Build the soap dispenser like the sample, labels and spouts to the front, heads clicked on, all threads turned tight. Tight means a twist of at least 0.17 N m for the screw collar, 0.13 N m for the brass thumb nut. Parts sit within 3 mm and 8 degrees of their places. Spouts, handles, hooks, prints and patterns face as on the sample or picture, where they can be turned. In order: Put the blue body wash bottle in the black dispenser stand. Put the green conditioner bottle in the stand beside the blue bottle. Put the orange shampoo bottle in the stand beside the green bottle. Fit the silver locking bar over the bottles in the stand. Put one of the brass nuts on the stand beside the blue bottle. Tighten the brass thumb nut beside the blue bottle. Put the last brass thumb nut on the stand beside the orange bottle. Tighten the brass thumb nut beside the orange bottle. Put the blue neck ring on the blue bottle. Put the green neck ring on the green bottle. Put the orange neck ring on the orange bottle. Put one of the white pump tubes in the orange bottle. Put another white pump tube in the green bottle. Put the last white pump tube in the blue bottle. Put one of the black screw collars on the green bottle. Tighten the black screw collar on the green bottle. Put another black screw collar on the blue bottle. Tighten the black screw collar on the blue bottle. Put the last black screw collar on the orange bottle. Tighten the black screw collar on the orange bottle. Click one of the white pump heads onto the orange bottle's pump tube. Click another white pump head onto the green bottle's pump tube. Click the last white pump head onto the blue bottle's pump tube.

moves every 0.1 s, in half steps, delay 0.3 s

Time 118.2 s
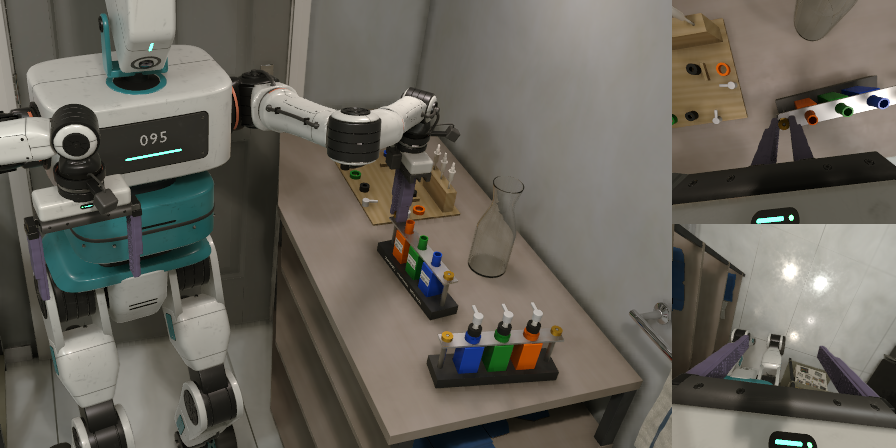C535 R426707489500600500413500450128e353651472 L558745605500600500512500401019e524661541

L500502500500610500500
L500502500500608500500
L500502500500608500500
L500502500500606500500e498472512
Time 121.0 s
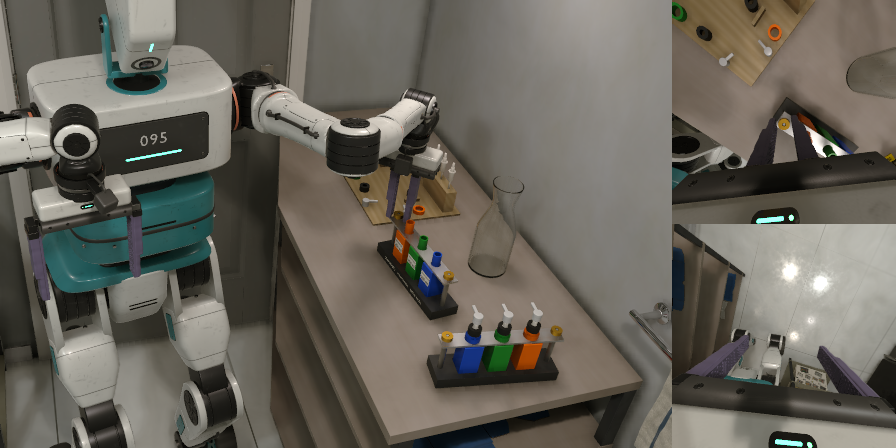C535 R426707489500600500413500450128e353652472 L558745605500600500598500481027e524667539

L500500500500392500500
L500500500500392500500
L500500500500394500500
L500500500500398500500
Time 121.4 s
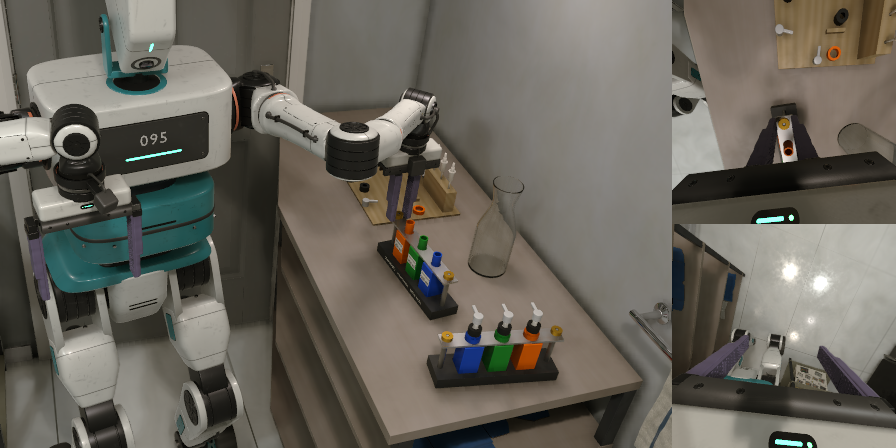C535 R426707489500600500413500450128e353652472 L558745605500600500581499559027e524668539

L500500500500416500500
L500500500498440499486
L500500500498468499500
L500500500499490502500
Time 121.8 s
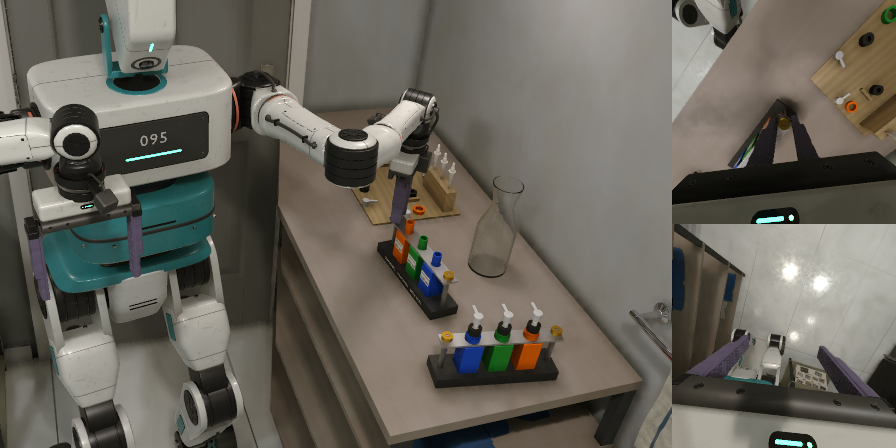C535 R426707489500600500413500450128e353652472 L558745605500600501514499599027e524671538

hold
hold
hold
L500500500500546500490
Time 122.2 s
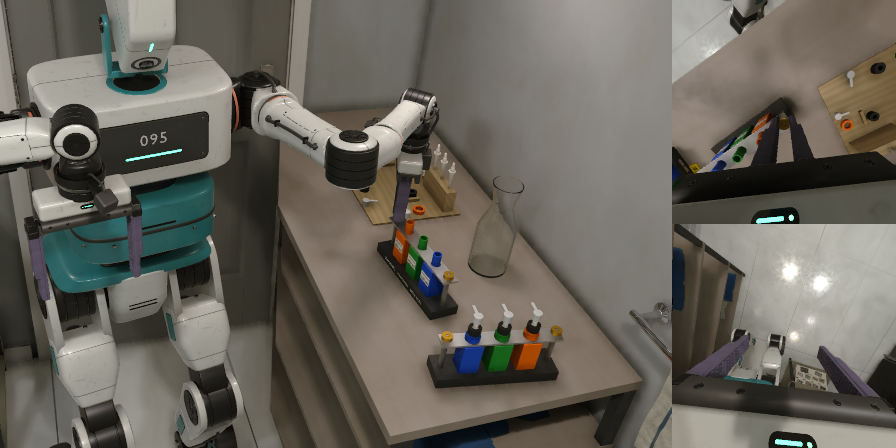C535 R426707489500600500413500450128e353652472 L558745605500600500505500600019e524671538

L500500500500592500500
L500500500500606500500
L500500500500606500500
L500500500500606500500
L500500500500606500500e501482504
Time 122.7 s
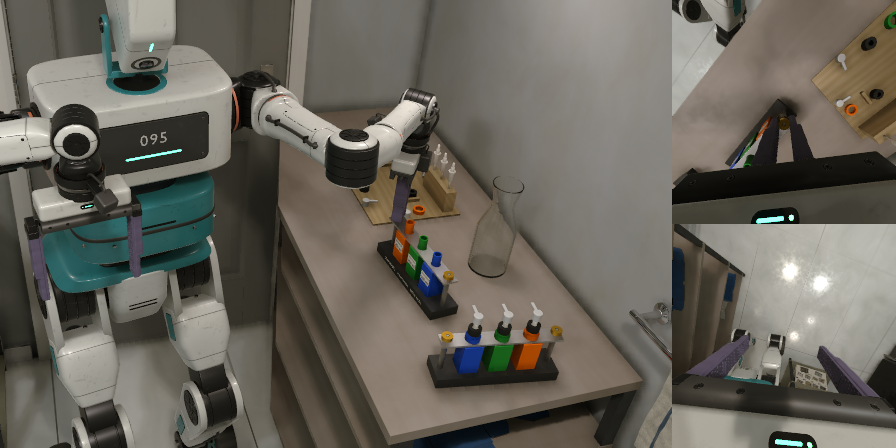C535 R426707489500600500413500450128e353652472 L558745605500600500556500583019e524670538

L500502500500606500500
L500502500500606500500
L500502500500608500500
L500502500500608500500
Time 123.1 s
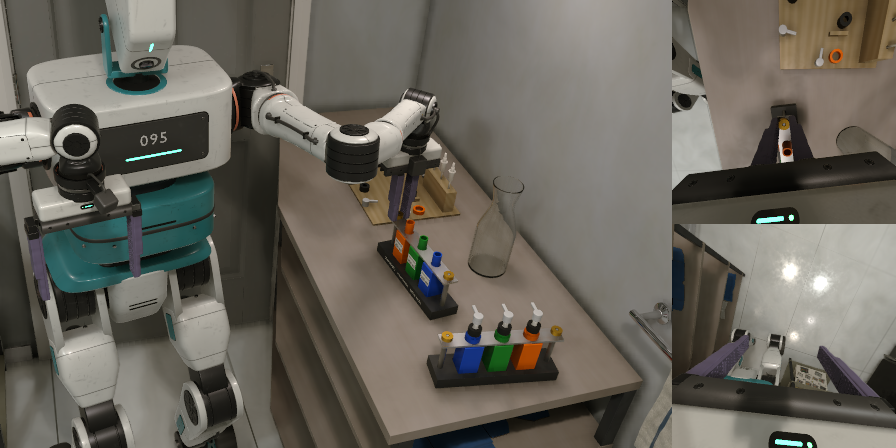C535 R426707489500600500413500450128e353651472 L558745605500600500597500526019e524667539

L500502500500606500500
L500502500500606500500
L500502500500606500500
L500502500500606500500
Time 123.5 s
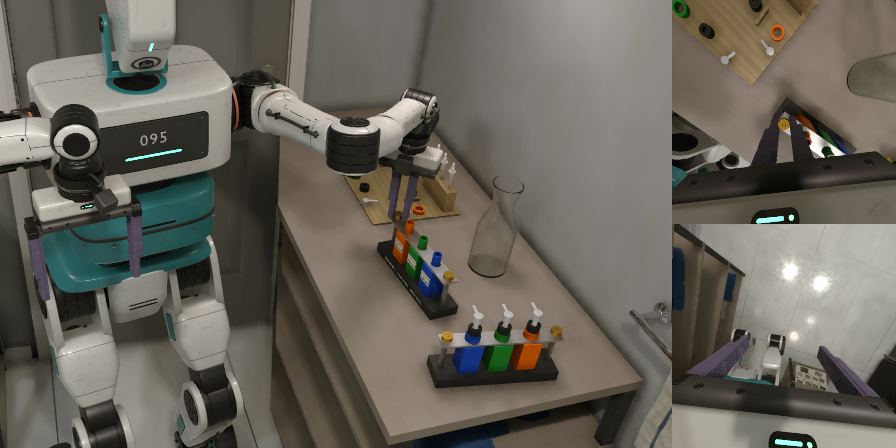C535 R426707489500600500413500450128e353651472 L558745605500600500579500438019e524665539

L500502500500608500500e500480506
L500502500500608500500
L500502500500606500500
L500502500500606500500
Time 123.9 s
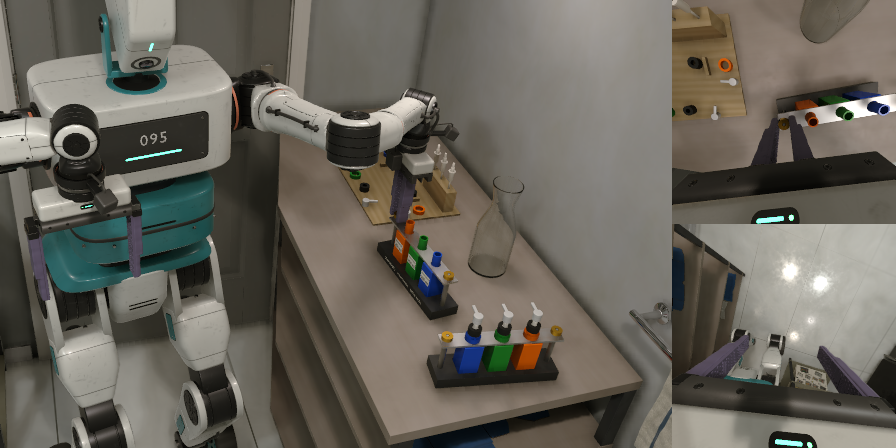C535 R426707489500600500413500450128e353651472 L558745605500600500519500402019e524661540

L500502500500606500500
L500502500500606500500
L500502500500606500500
L500502500500604500500
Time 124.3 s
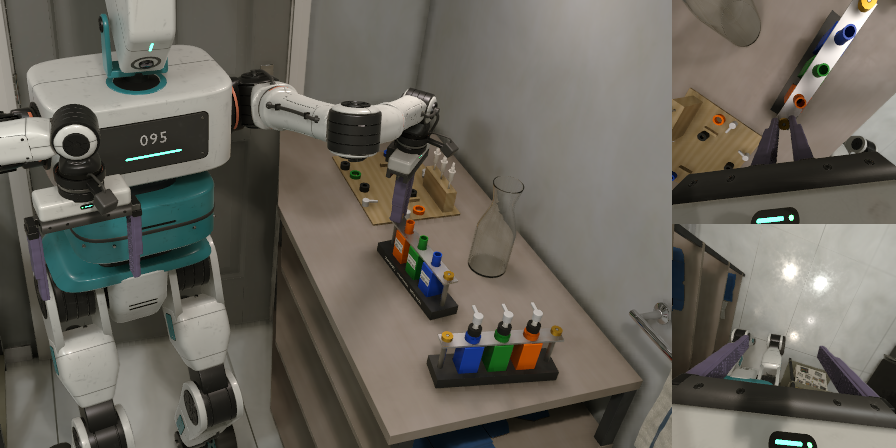C535 R426707489500600500413500450128e353651472 L558745605500600500433500426019e524657542

L500502500500584500500
L500502500500560500510
L500502500500532500508
L500502500500510500500
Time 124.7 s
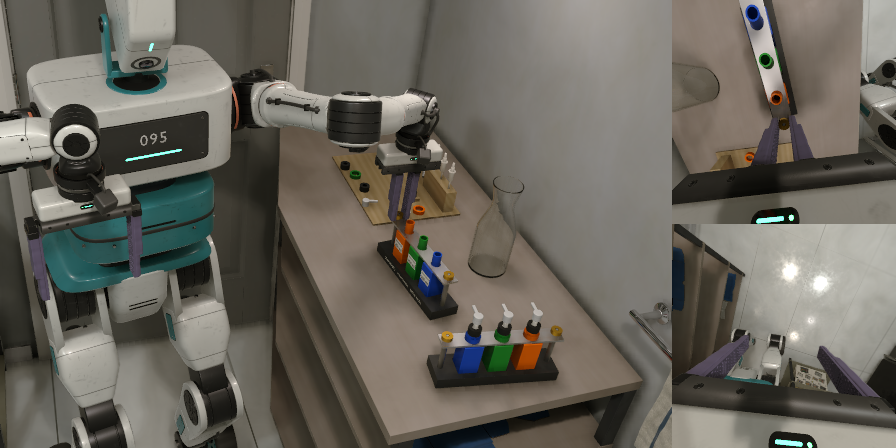C535 R426707489500600500413500450128e353651472 L558745605500600500401500485019e523653543

hold
hold
hold
L500498500500492500500
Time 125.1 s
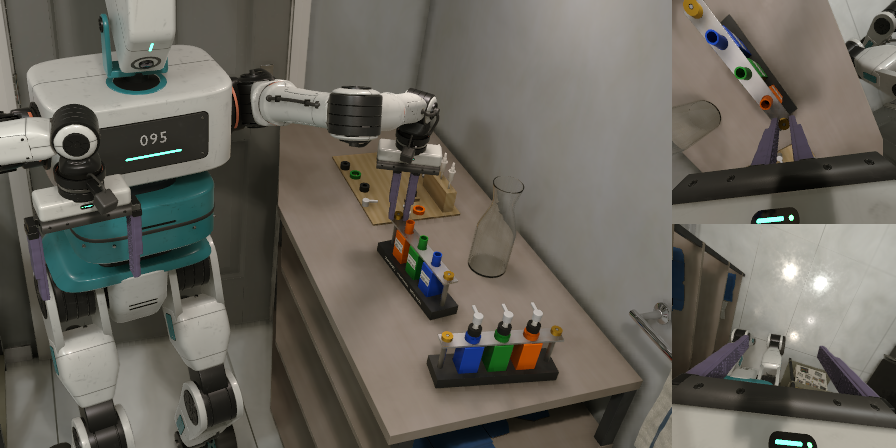C535 R426707489500600500413500450128e353651472 L558745605500600500400500506027e523653543

L500498500500454500500
L500500500500412500500
L500500500500394500500
L500500500500390500500
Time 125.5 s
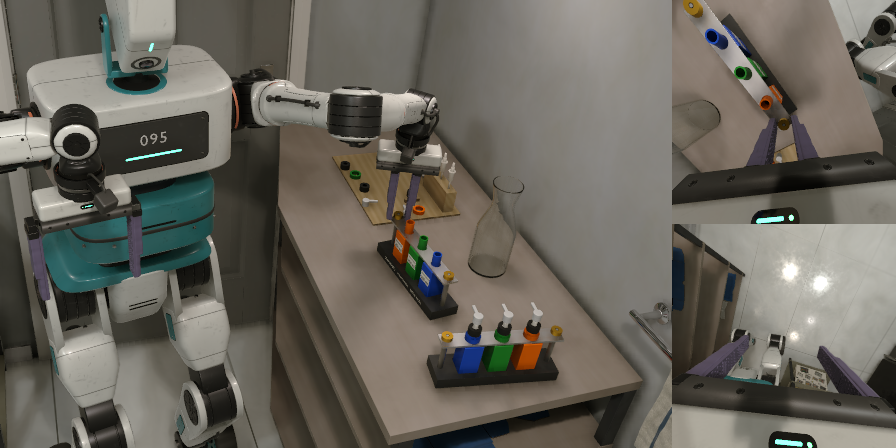C535 R426707489500600500413500450128e353651472 L558745605500600500400500490027e523653543

L501500498500390500500
L500500500500392500500
L500500500500392500500
L500502500500390500500
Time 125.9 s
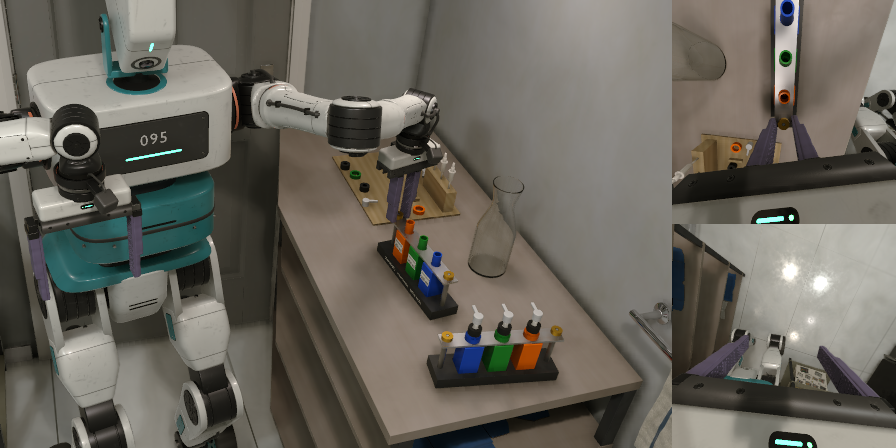C535 R426707489500600500413500450128e353651472 L558745605500600500432500427027e524658541

L500500500500390500500
L500500500500392500500e501508498
L500500500500392500500
L500500500500392500500
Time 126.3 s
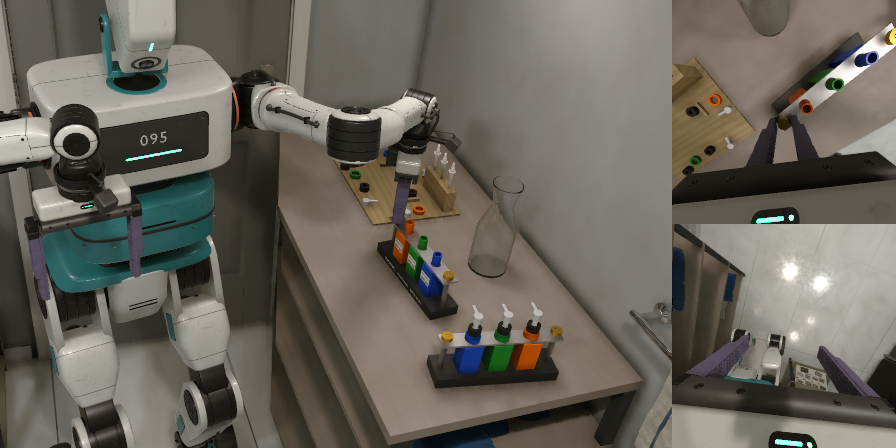C535 R426707489500600500413500450128e353651472 L558745605500600500519500402027e524662540

L500500500500390500500
L500500500500390500500
L500500500500392500500
L500500500500392500500
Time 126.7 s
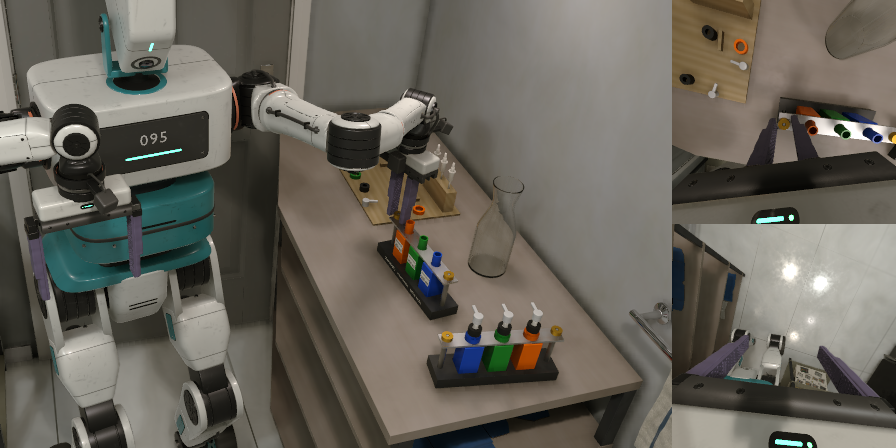C535 R426707489500600500413500450128e353651472 L558745605500600500586500449027e524665539

L500500500500392500500
L500500500500390500500
L500500500499390502500
L500500500499392502500
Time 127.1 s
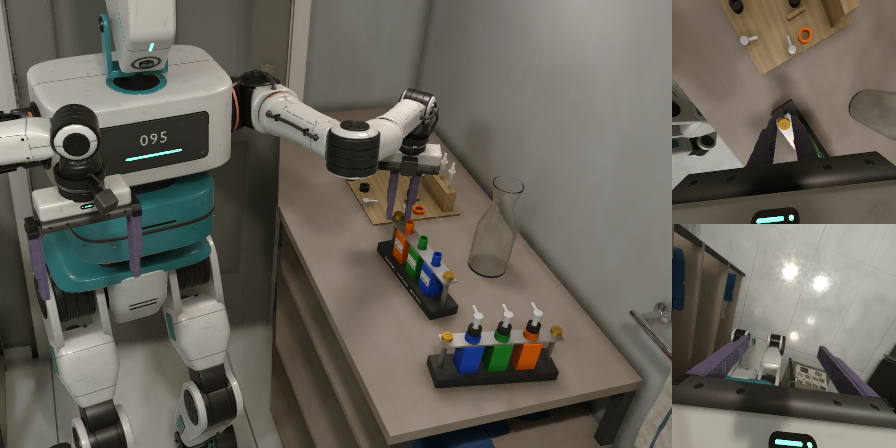C535 R426707489500600500413500450128e353651472 L558745605500600500596500529027e524668539

L502500501500392500500
L500500500500390500500
L500500500500390500500
L500500500500396500500
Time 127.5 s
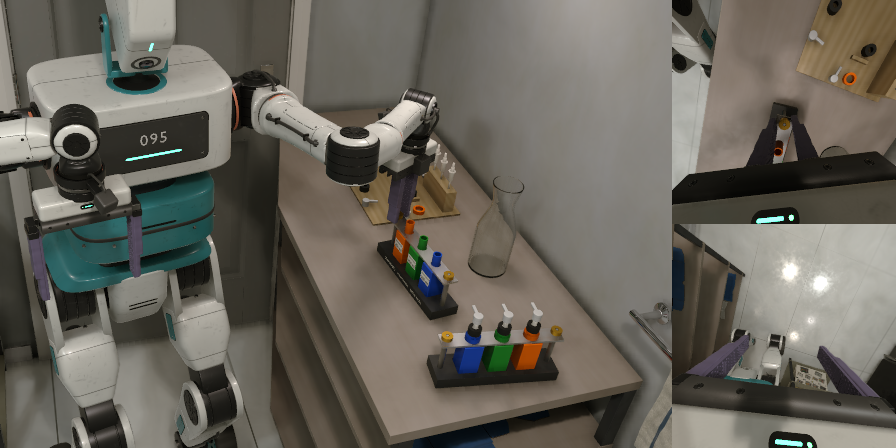C535 R426707489500600500413500450128e353651472 L558745605500600500542500591027e524671538

L500500500500414500500
L500500500500438500486
L500500500500468500500
hold
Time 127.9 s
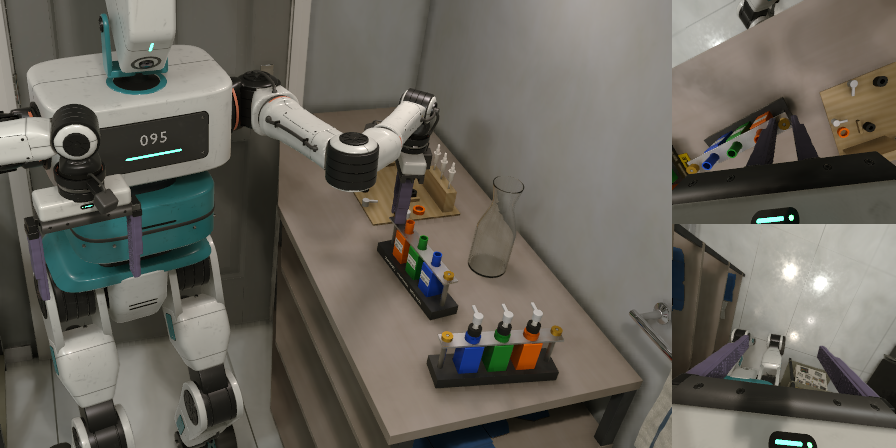C535 R426707489500600500413500450128e353651472 L558745605500600500474500597027e524673538

hold
hold
hold
L500502500500544500490
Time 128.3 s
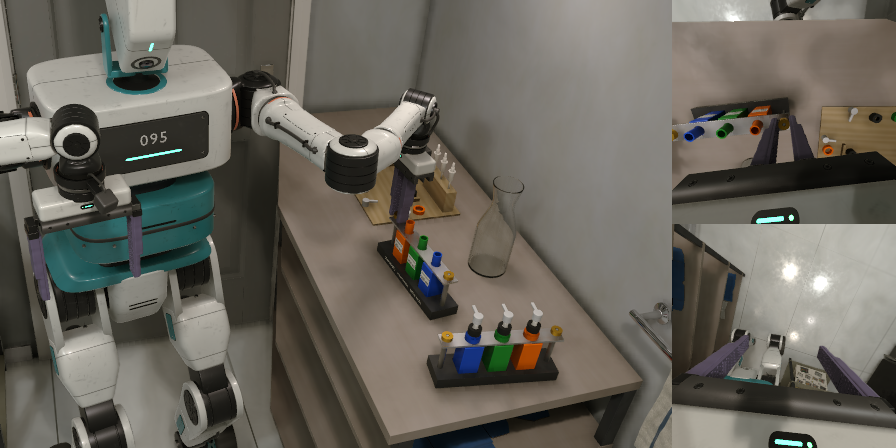C535 R426707489500600500413500450128e353651472 L558745605500600501455500589020e524673538

L500502500500590500500e499484502
L500502500500606500500
L500502500500608500500
L500502500500606500500
L500502500500606500500
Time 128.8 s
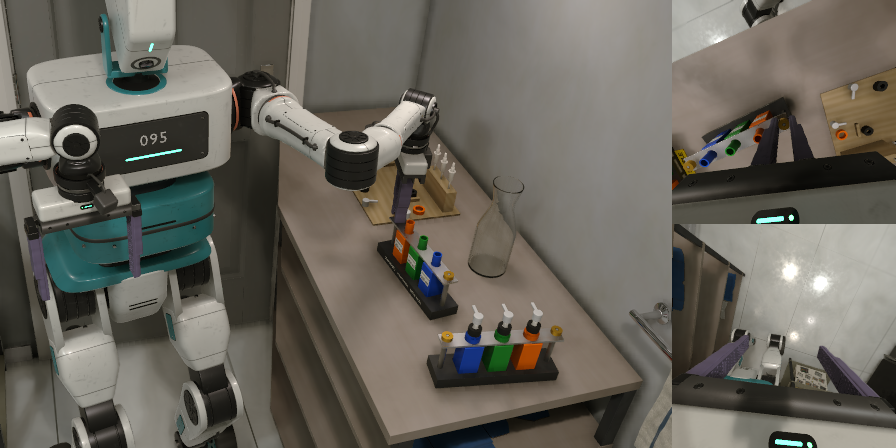C535 R426707489500600500413500450128e353652472 L558745605500600500518500598020e524671538

L500502500500608500500
L500502500500608500500
L500502500500606500500
L500502500500606500500
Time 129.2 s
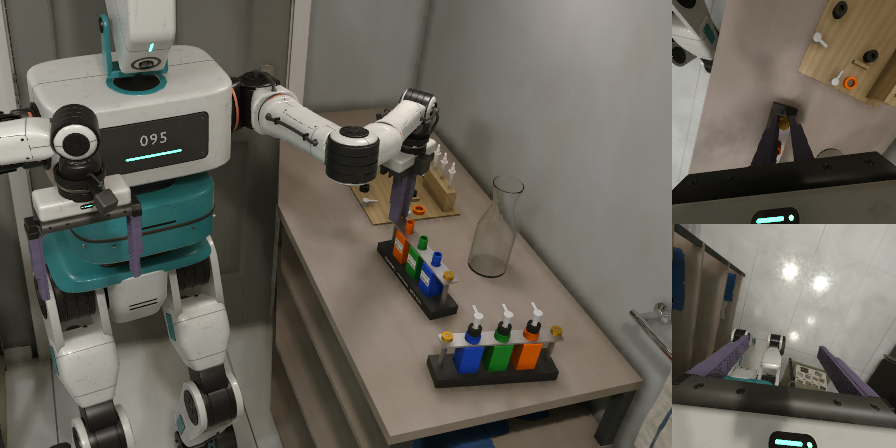C535 R426707489500600500413500450128e353652472 L558745605500600500578500562020e524669539

L500502500500606500500
L500502500500608500500
L500502500500608500500
L500502500500606500500e501484504
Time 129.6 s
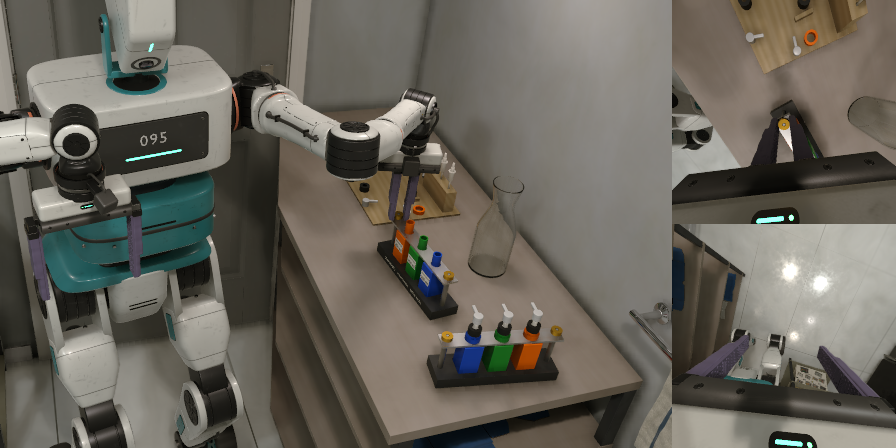C535 R426707489500600500413500450128e353652472 L558745605500600500599500486020e524667539

L500502500500606500500
L500502500500608500500
L500502500500608500500
L500502500500606500500
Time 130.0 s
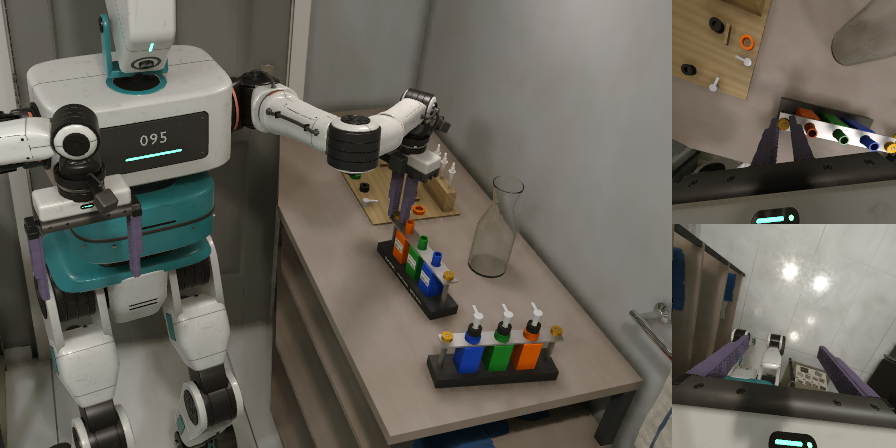C535 R426707489500600500413500450128e353651472 L558745605500600500557500418020e524664540

L500502500500606500500
L500502500500606500500
L500502500500606500500
L500502500500606500500e499478508
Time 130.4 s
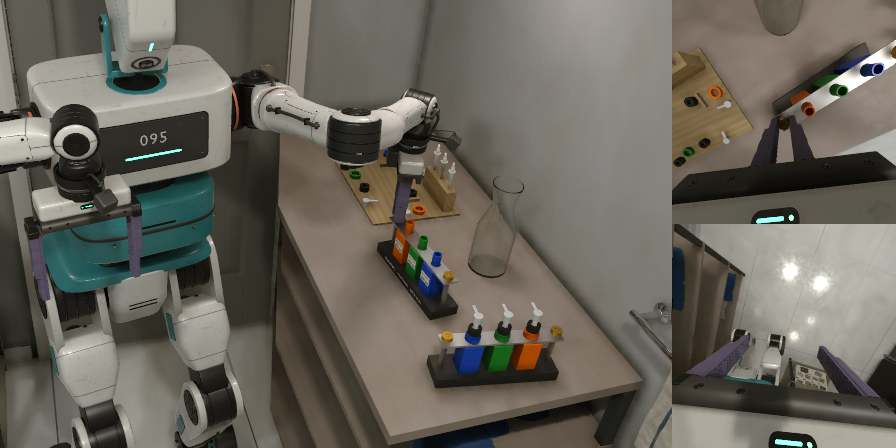C535 R426707489500600500413500450128e353651472 L558745605500600500469500405020e524661541

L500502500500596500500
L500502500500580500500
L500502500500564500500
L500502500500548500500
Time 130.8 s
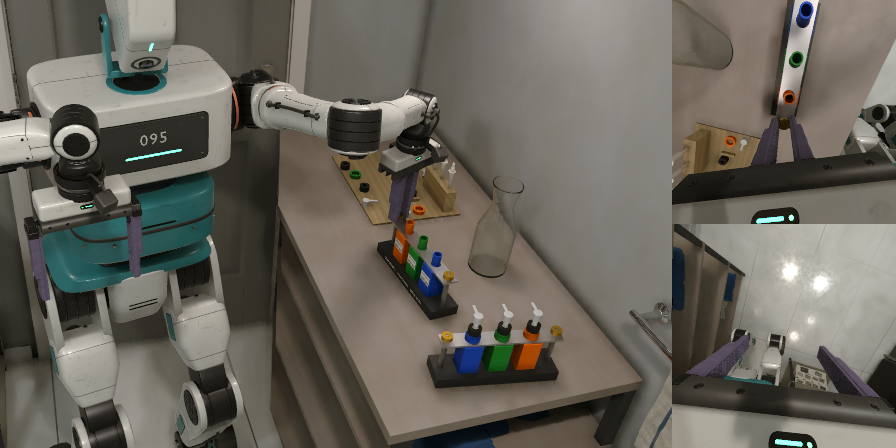C535 R426708489500600500413500450128e353651472 L558745605500600500417500445020e524657542

L500502500500528500500
hold
hold
L500502500500504500511
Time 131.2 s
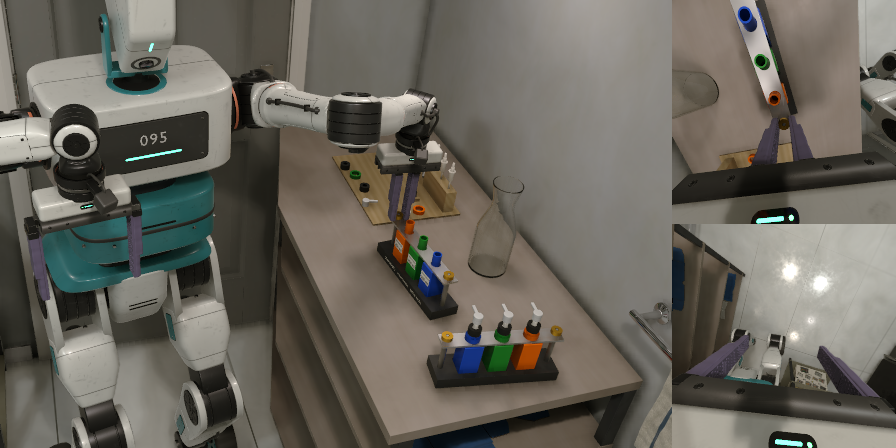C535 R426707489500600500413500450128e353651472 L558745605500600500403500476019e523655542

hold
hold
hold
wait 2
L500496500
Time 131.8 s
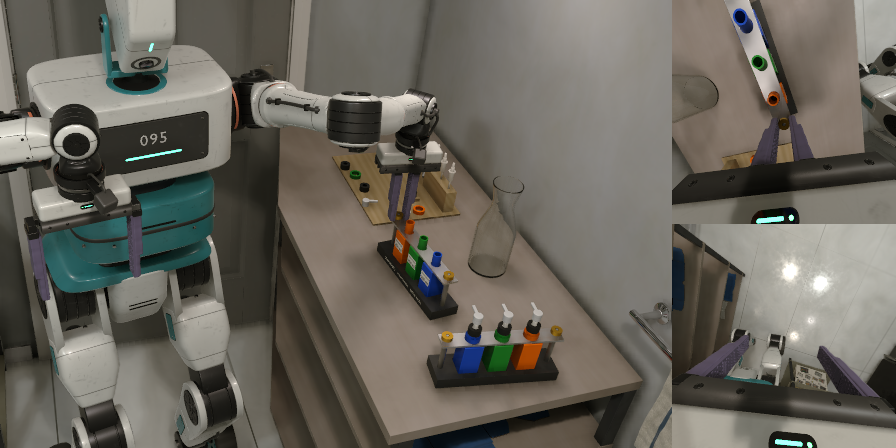C535 R426707489500600500413500450128e353651472 L558746605500600500402500478030e523655542

L501486503
L501476511500498500509
L502476539500496500500
L502484570500492500500
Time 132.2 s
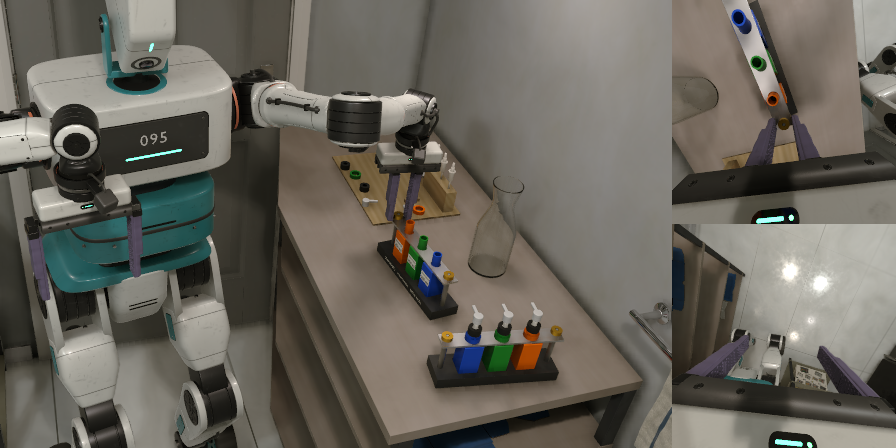C535 R426707489500600500413500450128e353651472 L558744606500600500402500478030e523654543

L503498592498490499500
L504508601500490500500
L503512602500490500500
L503512602500488500500
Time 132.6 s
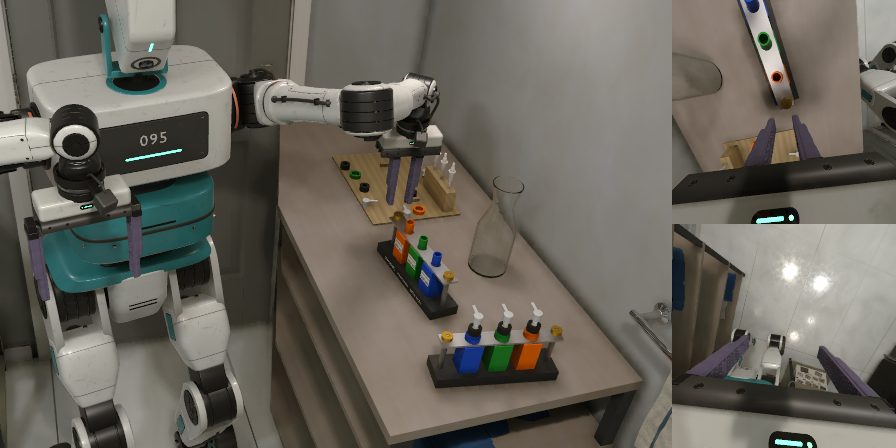C535 R426707489500600500413500450128e353651472 L558741619500600500404500473039e533652552

L503512602502488501500
L503512602503488499500
L503512602503490499500
L503512602501490498500
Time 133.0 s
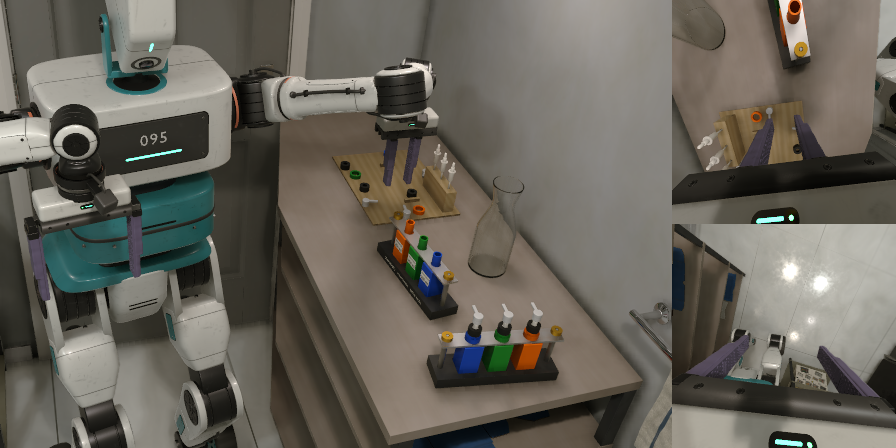C535 R426707489500600500413500450128e353652472 L559744645499600499407499464039e546653572

L503510602501488498500
L503512602502488501500
L503512602502488501500
L506512601503488499500
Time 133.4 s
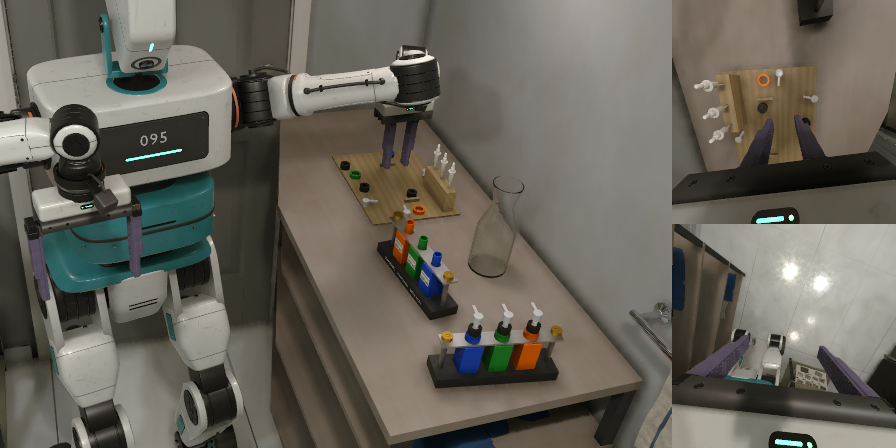C535 R426707489500600500413500450128e353652472 L560746665500600499410500457039e553657594

L506512601501490498500
L504512601501490498500
L505518599503490499500
L504526588503490499500
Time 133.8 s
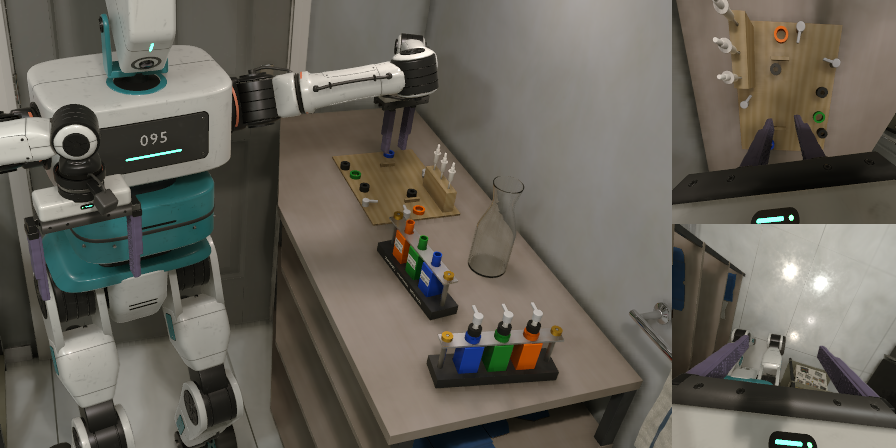C535 R426707489500600500413500450128e353652472 L560749688499600499414499449039e554665616

L504534556
L504536525
L504528506503498497500
L502518501501498498500
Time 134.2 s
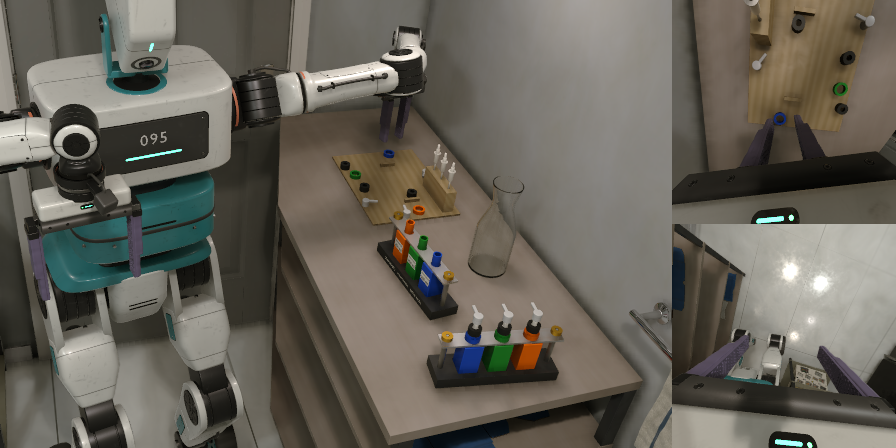C535 R426707489500600500413500450128e353652472 L560756707499600499417499444039e550674633

hold
L500502500
hold
hold
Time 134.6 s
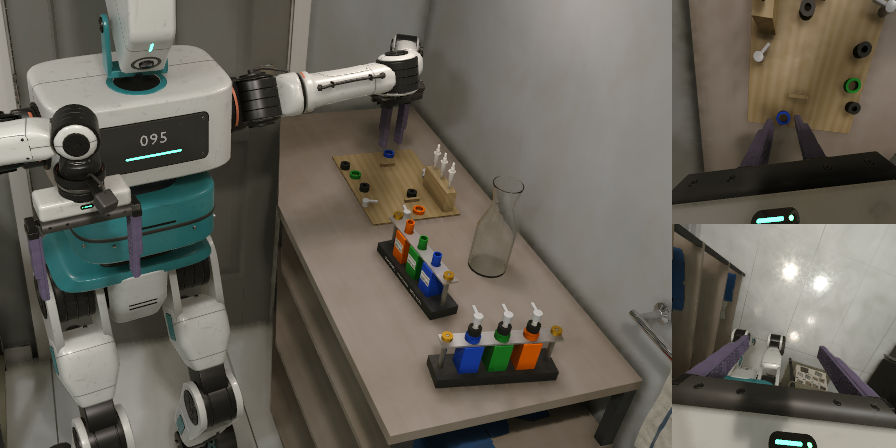C535 R426707489500600500413500450128e353651472 L561759707500600500418500443039e549675635

hold
L502514501
L502528501502500501500
L502534501
L502530501
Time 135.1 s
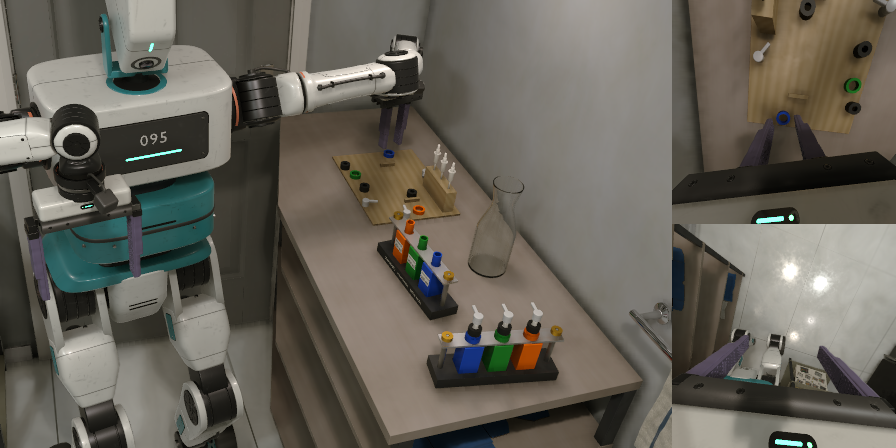C535 R426707489500600500413500450128e353651472 L561760707500600500418500443039e549675635

L502518501
L500506500
hold
L500500500500500500488
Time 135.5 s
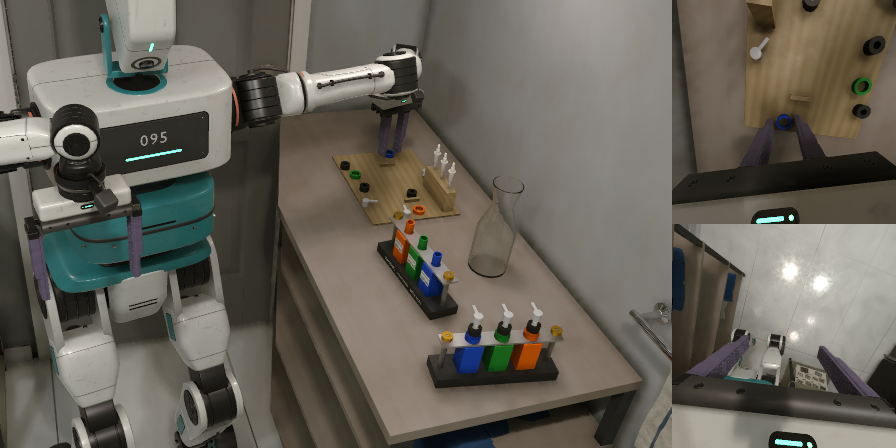C535 R426707489500600500413500450128e353651472 L561767707500600500418500443039e549677636

hold
hold
hold
hold
hold
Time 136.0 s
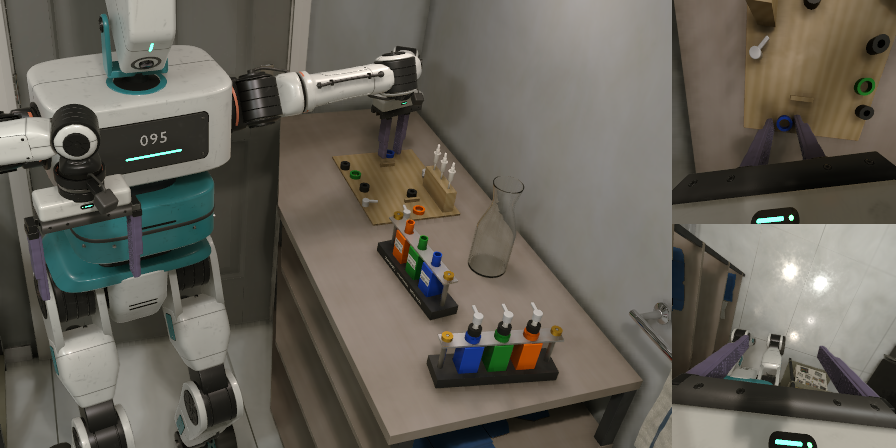C535 R426707489500600500413500450128e353651472 L561767707500600501418500443039e549677636

L500500500500500500497
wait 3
L499484497
L501468492
L504458463500502500500
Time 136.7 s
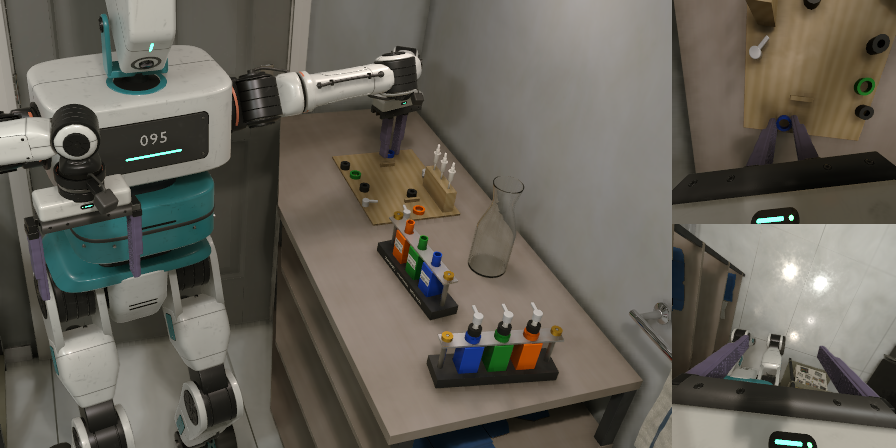C535 R426707489500600500413500450128e353651472 L561767707500600500418500443027e549677636

L506454432
L510458408500504500500
L509466398e517454400
L508472395499504502500
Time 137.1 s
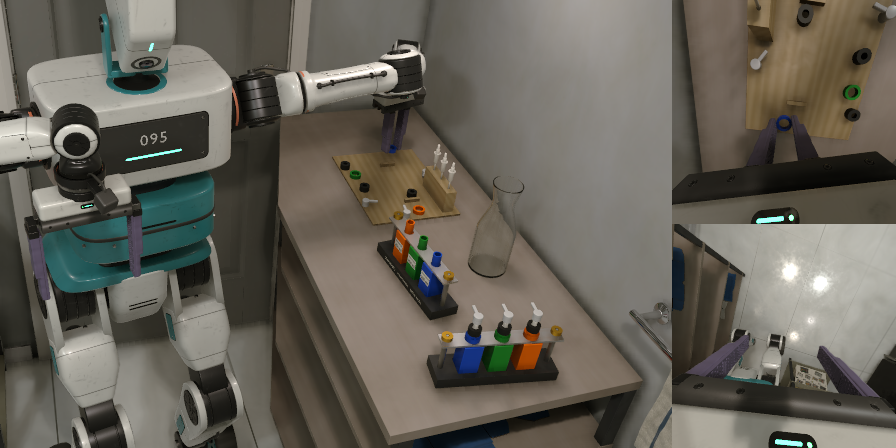C535 R426707489500600500413500450128e353651472 L562757696500600501417501444027e552670627

L509474393
L511472394497504501500
L511472394497504501500
L509472393499504502500
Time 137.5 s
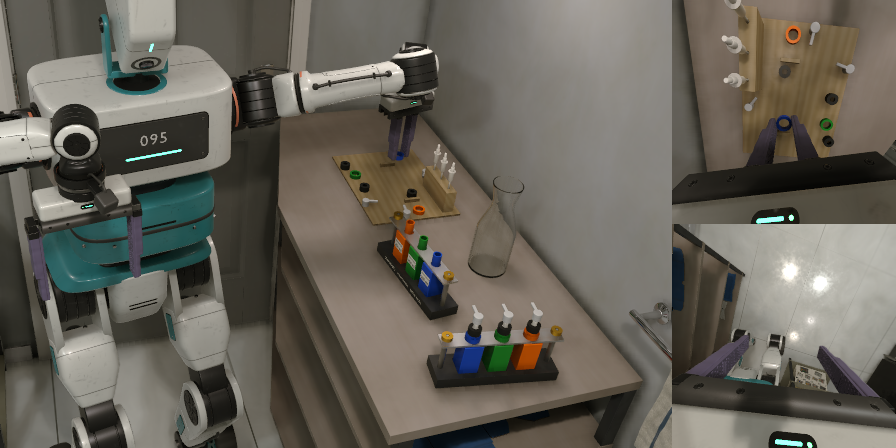C535 R426707489500600500413500450128e353651472 L564751676500600501416501446027e554660604

L509472393499504502500
L511472394497504501500
L510472396497504501500
L510472396
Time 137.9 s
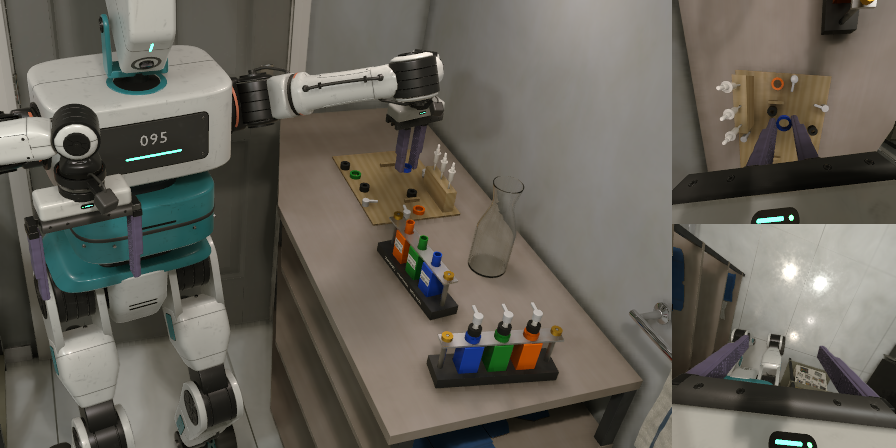C535 R426707489500600500413500450128e353651472 L567745652500600501414501449027e550653582

L511472394497504501500e451496414
L511472394
L510472396498504499500
L508472395500504500500
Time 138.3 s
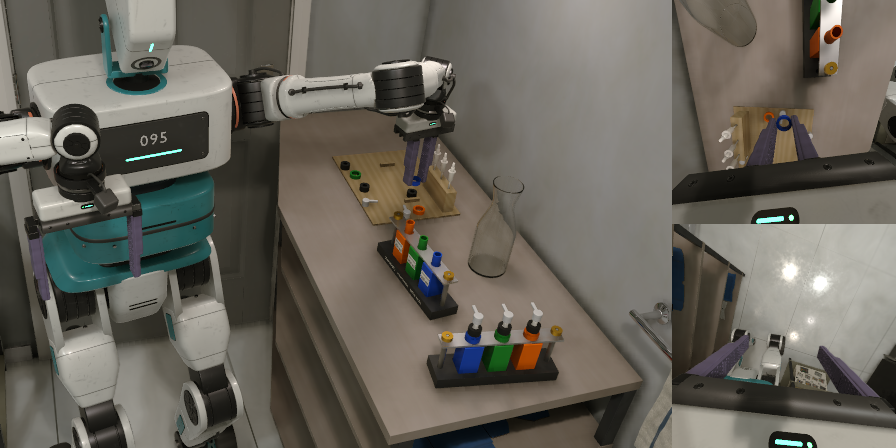C535 R426707489500600500413500450128e353651472 L569738626500600501412500452027e540650562

L510472396499504502500
L511472394497504501500
L510472396498504499500
L510472396500504500500
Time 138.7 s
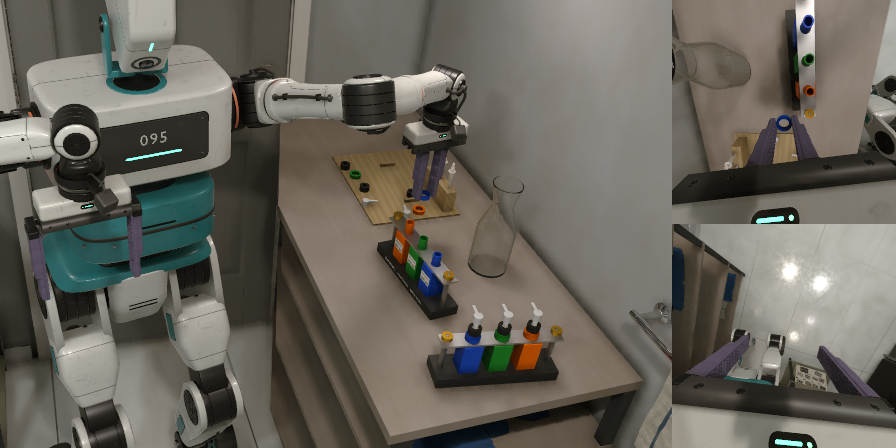C535 R426708489500600500413500450128e353651472 L572731602500600501411500454027e526650547

L511474394
L511484398497504501500
L509496410
L506516445498502499500
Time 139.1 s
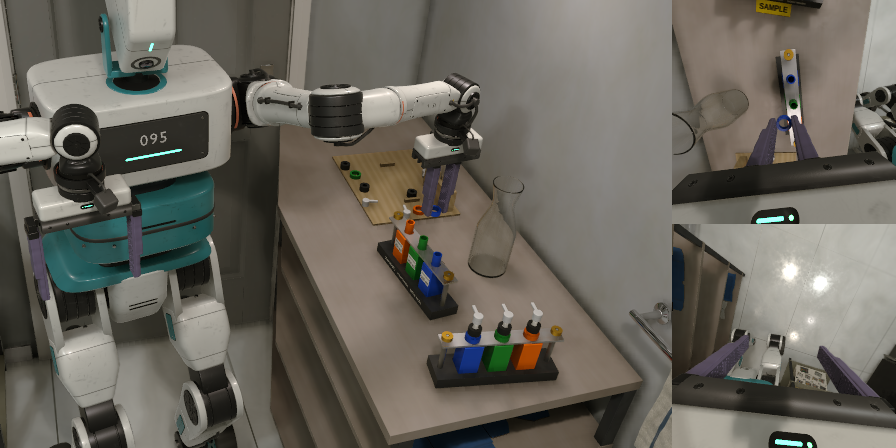C535 R426707489500600500413500450128e353651472 L574726581500600501410500456027e513651537

L501532477
L501530496
L502520501
L499510502
